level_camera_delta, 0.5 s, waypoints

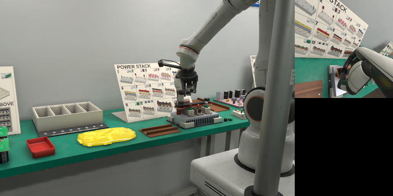R 160 302 1205, 1 100 1, 8 -1 100, 9, tips 25 44 154, 25 86 157, 9 61 93, -14 58 83, -30 58 75. Base. Camera 398, 0 22 97, 100 -2 0

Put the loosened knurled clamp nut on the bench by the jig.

R499497500499463500491t501506498i501493497m500502497r500502497l500501497 B500500500
